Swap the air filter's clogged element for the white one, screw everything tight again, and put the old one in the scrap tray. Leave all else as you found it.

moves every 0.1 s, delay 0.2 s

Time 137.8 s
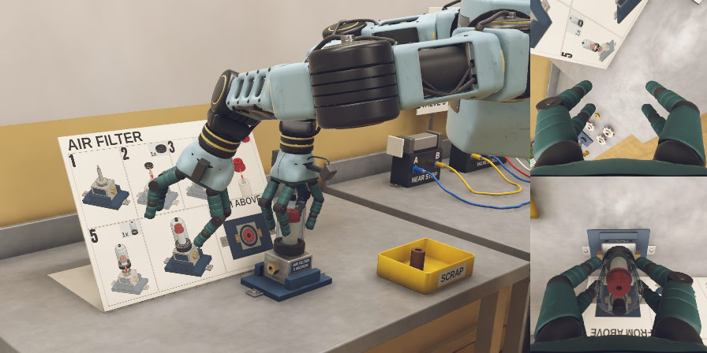C515 R521613594500600500429500430044t519470631i519530631m481530631r481469631e548540663 L475598545462592513590540481070t519544631i519457631m481458631r481543631e529530471

hold
Rt500505500i500490500m500490500r500511500
R501499501500501500500
R502499501500502500500t500505500i500495500m500495500r500505500
R502500501500503500500t500506500i500502500m500501500r500500499
R502500501500505500500t500507498i500489497m500490497r500512496
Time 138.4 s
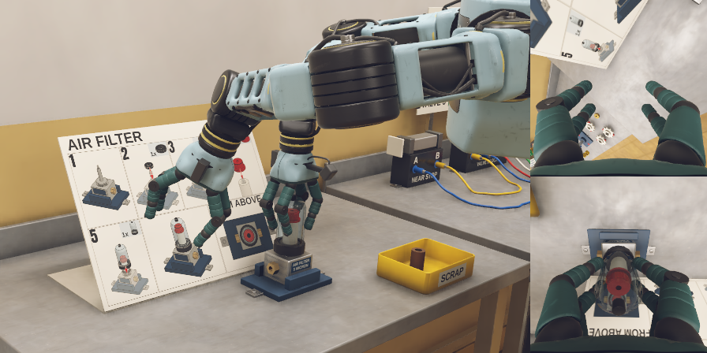C515 R521613594500600500429500430036t519474631i519526632m481525631r481475632e548540663 L475598545462592513590540481070t519544631i519457631m481458631r481543631e529530471

R502500501500510500500t499517494i500471489m500471489r500529489
R501500500500529500500t499521491i500464484m500465484r500534485
R501499500500550500500t500519492
R501499501500566500500
R501499501500575500500t500522491i500463482m500464482r500535482
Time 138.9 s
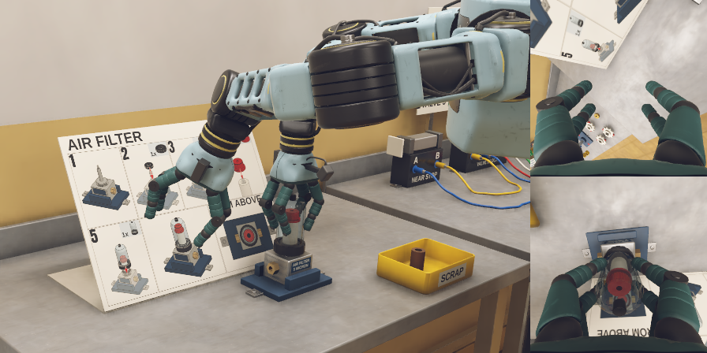C515 R521613594500600500414500449031t519477630i519525631m481523631r481478631e548541663 L475598545462592513590540481070t519544631i519457631m481458631r481543631e529530471

R501499501500578500500t499524490i500459478m500461479r500539479
R501499500500579500500t499526488i500457475m500459476r500541476
R501499501500579500500i500458476
R501499501500579500500i500458477m500460477r500541477
R500499501500579501500
